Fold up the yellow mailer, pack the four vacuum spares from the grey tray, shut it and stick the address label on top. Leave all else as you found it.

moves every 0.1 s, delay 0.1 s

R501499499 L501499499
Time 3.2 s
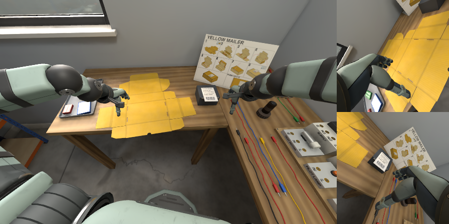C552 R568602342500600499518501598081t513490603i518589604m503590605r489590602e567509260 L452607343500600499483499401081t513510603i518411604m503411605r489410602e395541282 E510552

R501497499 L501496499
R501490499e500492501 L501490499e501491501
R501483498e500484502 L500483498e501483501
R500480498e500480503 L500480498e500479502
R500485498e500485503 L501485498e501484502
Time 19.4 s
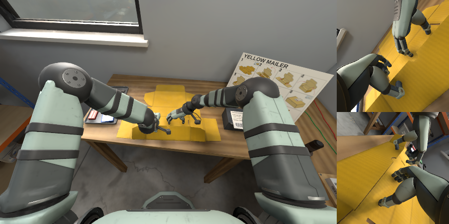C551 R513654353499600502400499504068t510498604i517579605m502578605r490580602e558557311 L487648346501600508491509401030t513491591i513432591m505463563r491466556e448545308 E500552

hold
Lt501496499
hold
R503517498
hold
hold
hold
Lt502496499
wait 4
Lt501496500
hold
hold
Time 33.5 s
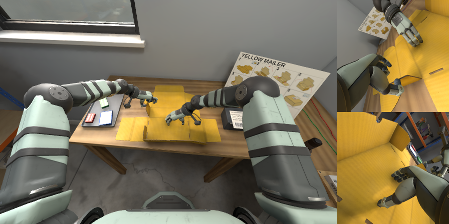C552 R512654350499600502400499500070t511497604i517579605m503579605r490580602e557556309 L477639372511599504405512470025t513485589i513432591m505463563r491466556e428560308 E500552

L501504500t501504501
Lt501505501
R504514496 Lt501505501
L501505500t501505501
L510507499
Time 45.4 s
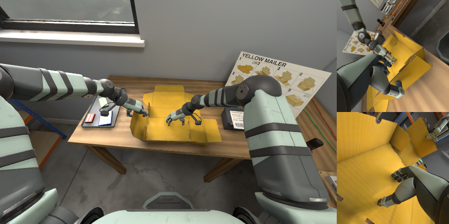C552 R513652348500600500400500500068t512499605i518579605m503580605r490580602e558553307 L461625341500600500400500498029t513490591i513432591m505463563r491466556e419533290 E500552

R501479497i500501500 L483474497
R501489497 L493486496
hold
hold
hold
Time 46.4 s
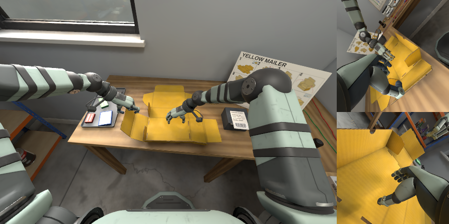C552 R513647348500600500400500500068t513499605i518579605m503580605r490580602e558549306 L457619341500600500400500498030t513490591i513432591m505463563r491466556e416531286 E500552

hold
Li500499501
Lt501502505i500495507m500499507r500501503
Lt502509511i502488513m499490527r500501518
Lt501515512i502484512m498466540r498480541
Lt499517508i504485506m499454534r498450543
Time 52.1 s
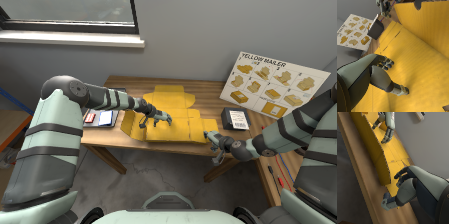C552 R551647317496600508464491593030t513510591i513568591m505537562r492534555e590537291 L493654349500600501401501485072t513505604i518419605m504422605r489419602e439555309 E500552

Lt500495501m500496501
L496512498499499501500
Lt499494501m499495501
L497512498t499494501
R491500505500501500500 L497513498t500493501m499495502
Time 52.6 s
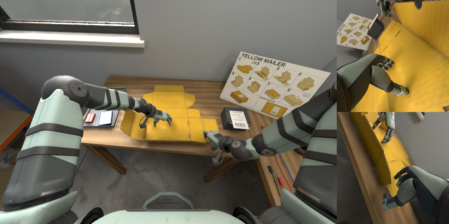C552 R551647317496600508464491593030t513510591i513568591m505537562r492534555e589537291 L493654349500600501401500485072t513505604i518419605m504421604r489419602e439555309 E500552

R476501513501503500500 Lt500493501i500501500m499494502
R472501521502502500500 Lt500492501
R482500527503498501500 Lm499493502
R493500530504493502500 Lt500492501
R497501529503487502500 Lm498494501
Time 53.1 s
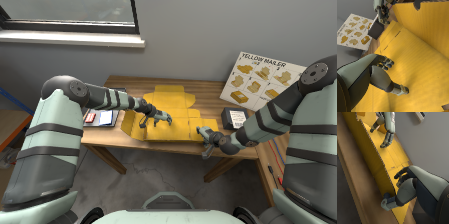C552 R543648325496599511465488593030t513510591i513568591m505537562r492534555e578536297 L494654349501600501401501485071t513503604i518420605m504420605r489419602e440555309 E500552

R496502526503483501500 Lt500493501
R493501520502482501500 L499513498
R490500514501481501500t499501499 Lt500492501
R488499510501481501500
R486498508501482500500 Lt500491501
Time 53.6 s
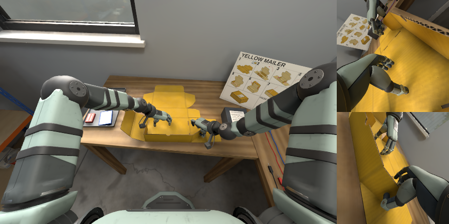C552 R538648337489599513437483576030t513510591i513568591m505537562r492534555e580541299 L493654349501600501401501485071t513503604i518420605m504420605r489419602e439555309 E500552

R485498506500482500500 Lm498493501
R484497504500482500500
R484496503500482500500
R482496501500481500500 Lt500491502
R479496498500481500500 Lm498493501
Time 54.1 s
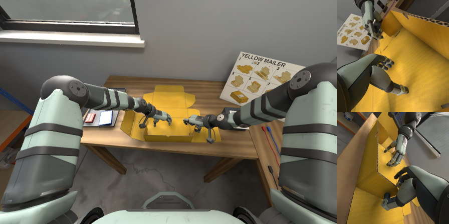C552 R531647339486599510418483554030t513510591i513568591m505537562r492534555e577542301 L493654349501600501401501485071t512503604i518420605m504420605r489419602e439555309 E500552

R476496493500482500500 L499513499
R472496488500483500500 Lt500490501
R470498483500486500500 L499512499m497492500
R472501479499491500500
R478504477499496500500
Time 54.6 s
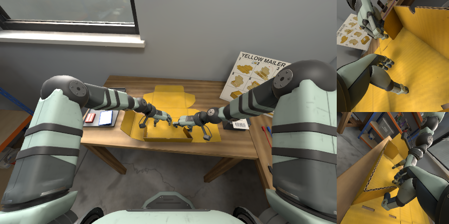C552 R516645333483599505404483524029t512510591i513568591m505537562r492534555e567542303 L493654349500600501401500485070t512502605i518420605m503419605r489419602e439555309 E500552

R484507477
R491507482
R496504491 Lm499496501
Rt501499500
Lt500490500m499497501
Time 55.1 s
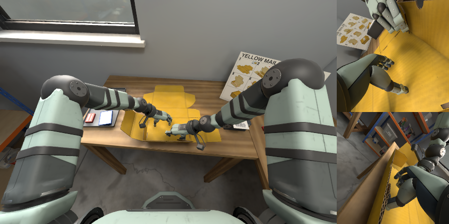C552 R510647324483599504404483522029t512511590i513568591m505537562r492534555e564542304 L493654349500600501401500485071t513502605i518420605m502417605r489419602e440555309 E500552

hold
R501500501 Lm500498501
Rt502499500
Lt500490501
Lm500499502
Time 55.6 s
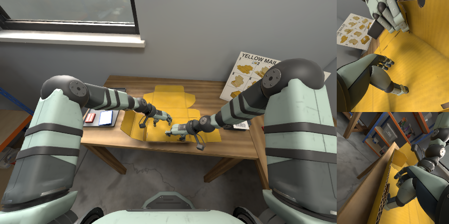C552 R510647324483599504404483522030t513510591i513568591m505537562r492534555e564542303 L493654349500600501401500484072t513502604i518420605m503417605r489419602e440555309 E500552

Lm500500502
hold
Rt500499500
Lt499489501m499501501
hold
Lt499489502m499501501
Lm500502501
Rt500501500 Lt499488502
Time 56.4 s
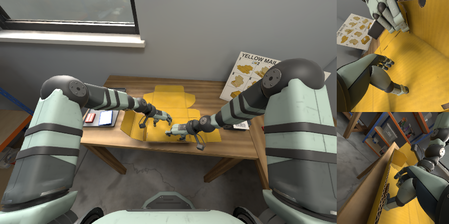C552 R510647324483599504404483522030t513509591i513568591m505537562r492534555e564542303 L493654349500600501401501484072t513503604i518420605m503418605r489419602e439555309 E500552

Lm500502501
R505496507
R514487521 Lt498487501
R523478526 Lt499492501m500501501
R528472519500500498500 Lt499493501i500503501m500502501
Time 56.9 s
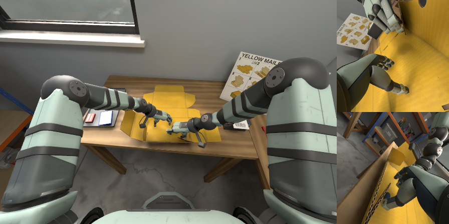C552 R512645328483599504404483522030t513510591i513568591m505537562r492534555e566541302 L494654349500600501401500484072t513503605i518420605m503418605r489419602e440555309 E500552

R525468508499501497500 Lt500491501i500505501m500503500
R517465498499505498500
R507473491499510499500
R499488487499514499500
R494499485499517498500 L497513498
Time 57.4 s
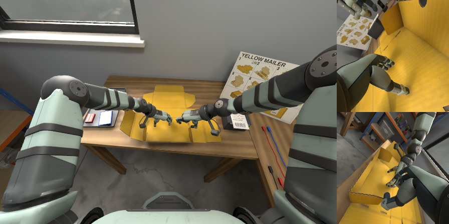C552 R523629331486599504405486529030t513510591i513568591m505537562r492534555e571527292 L493654349500600501401500484072t513504604i518421606m503419605r489419602e439555309 E500552

R491503484499518498500 Lt500491501i500503500
R491504484499519499500
R492506483499519499500 Lt499492501i500502500
R492511481499518498500
R491518478498518498500 Lt499494501i500501501
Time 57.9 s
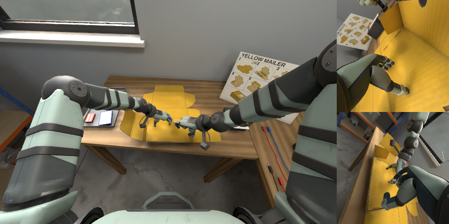C552 R519630322491599506420489559030t513510591i513568591m505537562r492534555e564522288 L494654349500600501401500485072t513505604i518421605m503419605r489419602e439555309 E500552

R493528482498517498500 Lt499495501m500501501
R495537493499515498500 Li500500501
R498532507499511499500 Li500501500
R499515520 Lt500491501i500503500m500503500
R501500526 Lt499488501i500504500
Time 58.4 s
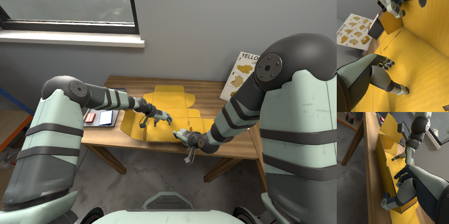C552 R517645318496600505440493580030t513510591i513568591m505537562r492534555e549530296 L494654349501600501401501485072t514504604i518421606m503419605r489419602e440555309 E500552

R501495528
R501495522 Lt499489501
R501498512t499500500 Lt499491501i500503500
Lt499492501i500502500m500502500
Lt499494501i500501500
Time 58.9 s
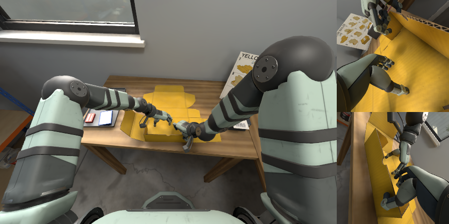C552 R517643328496600505440493580030t514510591i513568591m505537562r492534555e549529296 L494654349500600501401500485072t513504604i518421605m503419605r489419602e439555309 E500552

R500500500 Lt499495501m500501501
R501496495500498500500 Lt499496501
R503488485500495500500t498500499 Li500500501
R508478485501491501500t499500500
R514466496502487502500 L497513497i500499500
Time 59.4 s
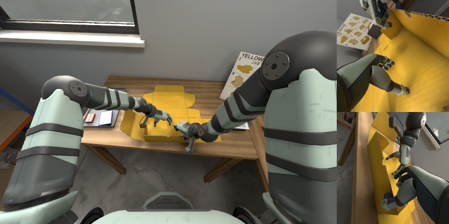C552 R518640324496600505436493577030t512510591i513568591m505537562r492534555e551527294 L494654349500600501401501485072t514504604i518421606m503419605r489419602e440555309 E500552

R520468513502485502500t501500500 Lt499494501i500501500
R524482529501484502500 Lt499489501i500504500m500503500
R525496539500484501500 Lt500488501
R525503544500484500500 Lt500489501
R524506545500484500500 Lt500490501i500503500
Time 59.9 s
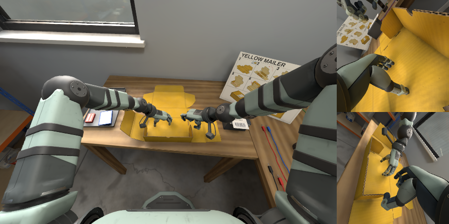C552 R529630336491599506418489556030t513510591i513568591m505537562r492534555e569524290 L493654349500600501401501484072t513504604i518421606m503419605r489419602e439555309 E500552

R524507544500484501500 Lt500491501i500502500
R524508543500485501500 Lt499493501i500501500m500502501
R523511541501487500500 Lt499494501m500501501
R519516536501490500500 Lt499495501
R513523529501494500500 Li500500501
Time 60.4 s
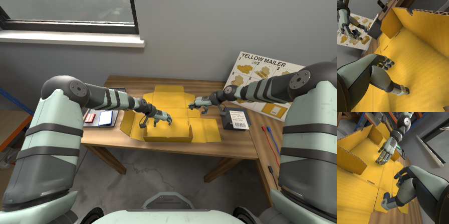C552 R541634358489599503406488532030t513510591i513568591m505537562r492534555e577542300 L494654349500600501401501484072t513505604i518421605m503420605r489419602e439555309 E500552

R509529523 Lt499496501i500499500
R505532518500501500500
R503532515500503500500 Lt499495501
R503532514 Li500499500
R502525510501502499500
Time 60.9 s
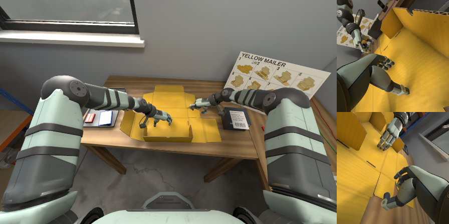C552 R545650368488599503406488531030t513510591i513568591m505537562r492534555e579563306 L494654349501600501401501484072t513505604i518421605m503420605r489419602e439555309 E500552

R501513505
hold
hold
Lt500494501i500500501
Li500501500
R499501500
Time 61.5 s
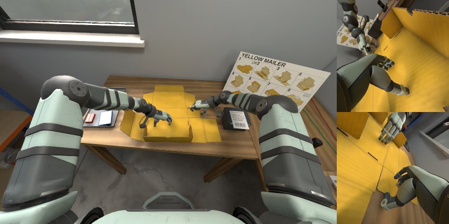C552 R545655370489599504406488532030t513510591i513568591m505537562r492534555e578571308 L494654349501600501401501484072t513505604i518421606m503420605r489419602e439555309 E500552

R498502502 Lt500491501i500502500m500502500
Lt500490501i500503500
Lt500491501i500502500
Lt500492501i500501500
Lt500494501m500501501
Lt500495501i500500501
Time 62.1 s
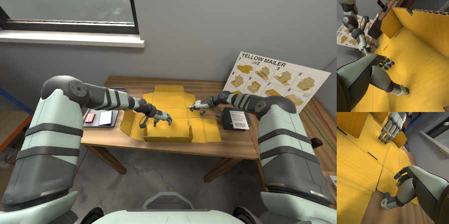C552 R545655371489599504406488532030t513510591i513568591m505537562r492534555e578571308 L494654349500600501401500484072t513505604i518421605m503420605r489419602e439555309 E500552

R500502500
R500504500 Lt499496501i500499500m500500501
R499506500 Lt499496501
R499506500 Lt500493501i500501500m500501500
R499507499
R499500500
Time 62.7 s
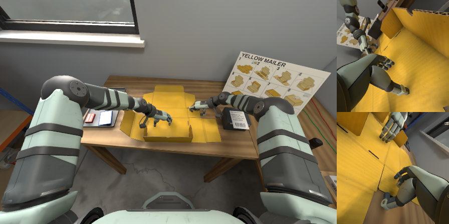C552 R545657371489599504406488532030t513510591i513568591m505537562r492534555e578573308 L493654349501600501401501484072t513505604i517421606m503420605r489419602e439555309 E500552

Lt500493501
hold
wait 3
Lt500494501i500501500
R497500500
R494500500499500501500 Lt500495501
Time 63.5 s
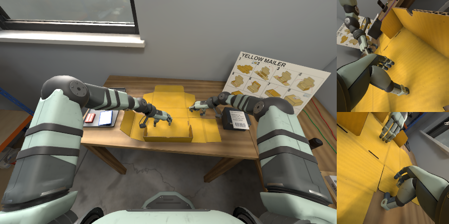C552 R545657371489599504406488532030t513510591i513568591m505537562r492534555e578573308 L494654349500600501401501485072t513505604i518421606m503419605r489419602e439555309 E500552

R491500500 Li500499500
R492500499 Lt500496501m500500501
Li500499500
R495501500t501503499
Rt502503499
